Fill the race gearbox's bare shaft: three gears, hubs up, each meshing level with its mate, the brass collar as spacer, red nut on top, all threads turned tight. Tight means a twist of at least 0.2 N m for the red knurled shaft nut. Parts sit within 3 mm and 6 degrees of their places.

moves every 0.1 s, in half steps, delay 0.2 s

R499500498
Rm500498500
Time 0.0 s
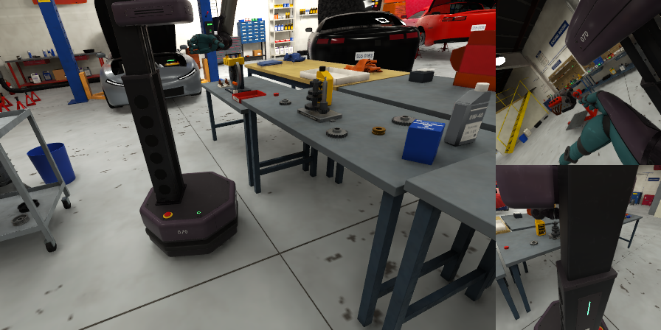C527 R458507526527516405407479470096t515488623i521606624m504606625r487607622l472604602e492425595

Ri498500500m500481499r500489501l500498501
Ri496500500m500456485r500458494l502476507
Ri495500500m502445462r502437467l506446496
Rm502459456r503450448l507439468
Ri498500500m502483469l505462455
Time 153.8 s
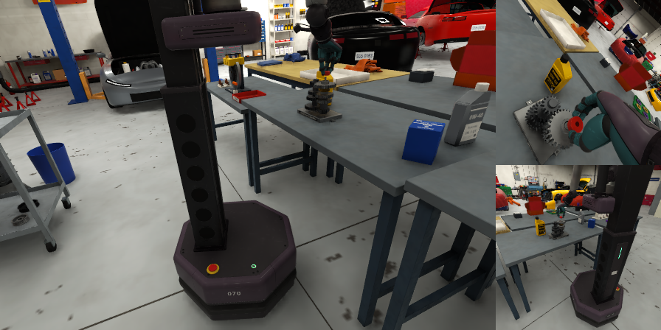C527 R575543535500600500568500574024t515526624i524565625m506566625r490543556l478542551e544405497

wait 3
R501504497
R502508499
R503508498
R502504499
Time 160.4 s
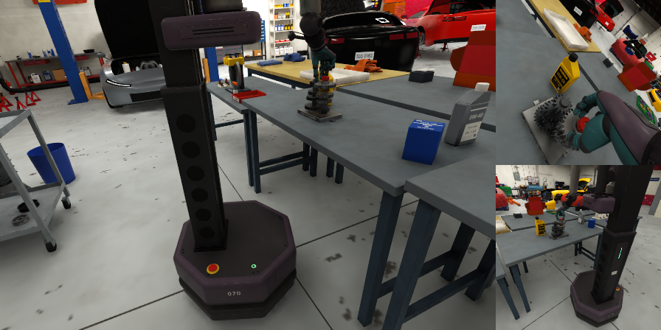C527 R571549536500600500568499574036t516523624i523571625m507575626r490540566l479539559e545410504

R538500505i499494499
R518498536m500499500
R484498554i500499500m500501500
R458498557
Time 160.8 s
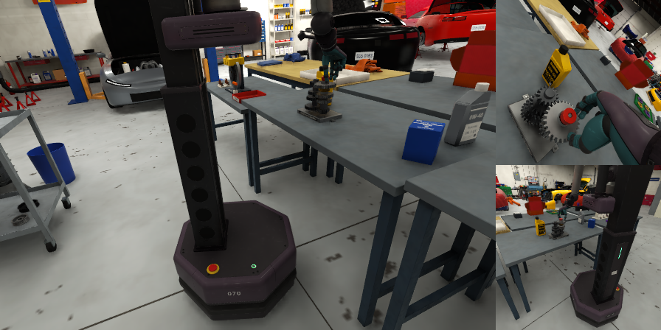C527 R580549531500600500568500573034t515522624i523572625m506570625r490540566l479539559e550411496

R441498541m500501500
R438498522t506506500
R458498489t505508499
R481498458t501503500
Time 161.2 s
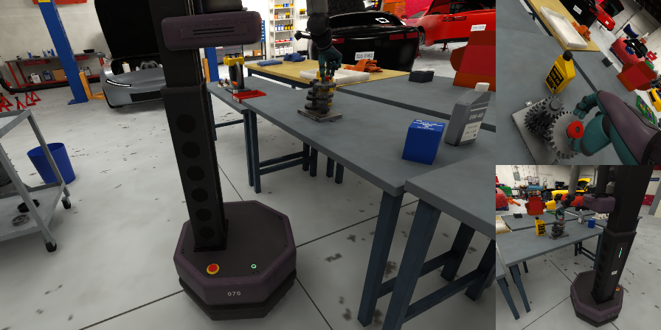C527 R576549539500600500568500574040t512516625i523571625m506571625r490540566l479539559e546411504

R514498442t500501500
R539500441t499499500
R556500454
R556500472m499492499
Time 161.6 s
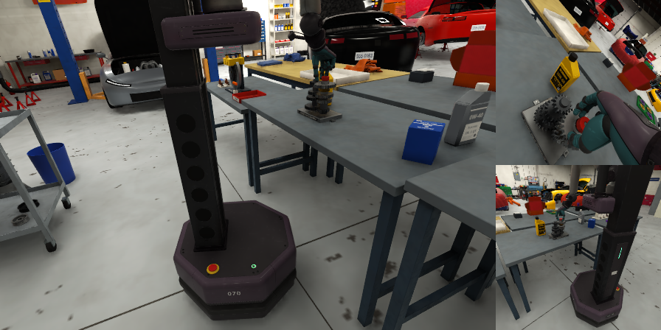C527 R571549536501600500567499574036t516523624i523571625m507576626r490540566l479539559e545410504

R538500505
R518498536i500496499m500499500
R484498554i500499500m500501500
R458498557
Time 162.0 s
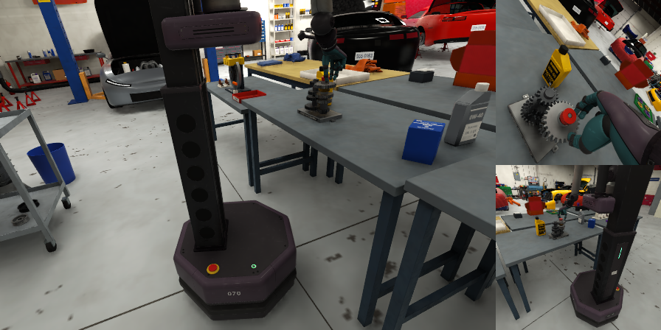C527 R580549530500600500568500573034t515522624i524572625m506571625r490540566l479539559e550411496

R441498541i500501500
R438498522t506506500
R458498489t505508500
R481500458t501503500e500496493
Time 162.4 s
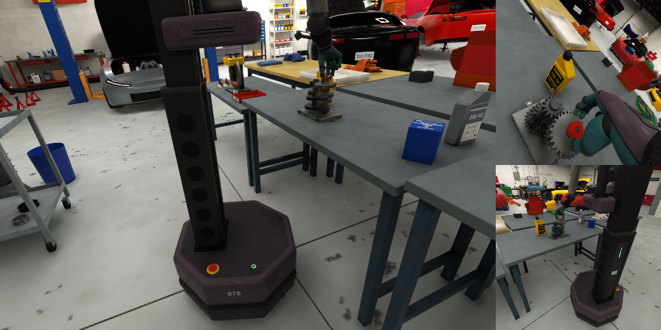C527 R576549539500600500568500574040t512516624i524571625m506571625r490540566l479539559e546411504

R514498442t500501500
R539500441t499499500
R556500454
R556500472m499492498
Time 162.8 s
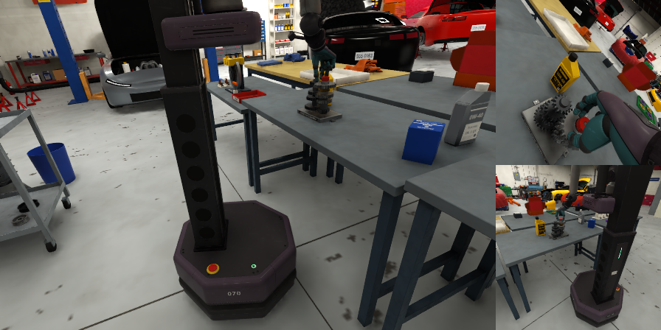C527 R571549536501600500567499574036t516523624i524572625m507576626r490540566l479539559e544410505

R538500505i499494500
R517498534i499496500m500499500
R484498554i500499500m500501500
R458498557
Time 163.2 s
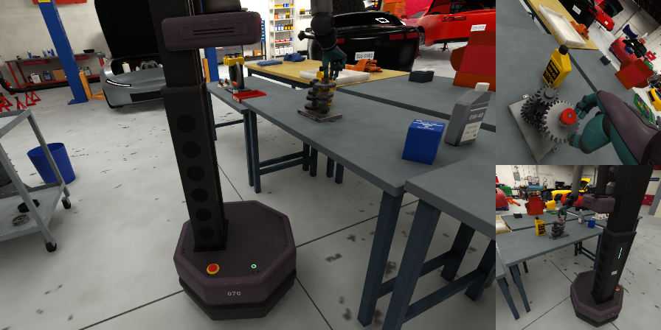C527 R580549531500600500568500573034t515522624i524572625m506571625r490540566l479539559e549411497

R443498540i500501500m500501500
R438498522t507506500
R458498489t506508500
R480498460t502503500
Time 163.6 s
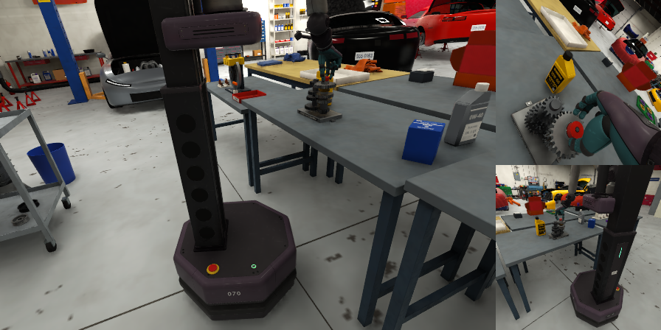C527 R576549538500600500568500574040t511516625i524571625m506571625r490540566l479539559e545411505

R514498442t499500500
R535498443
R534500472t499499500
R519500505m499492499
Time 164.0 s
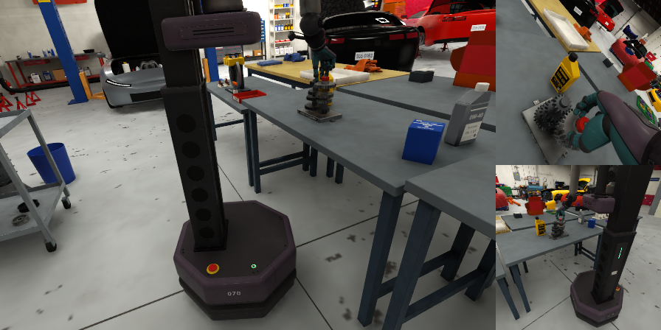C527 R571549536501600500567499574036t516523624i524572625m507576626r490540566l479539559e544410505

R504500521i499494499
Ri499495499m500499500
R498498508i500498500m500501500
Ri500501500
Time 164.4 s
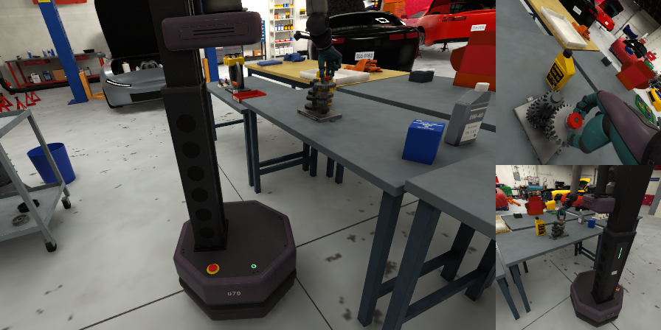C527 R576549534500600500568500574034t515522624i524572625m506571625r490540566l479539559e547411502

Ri500501500
hold
R506498491
R520498478
R530498479
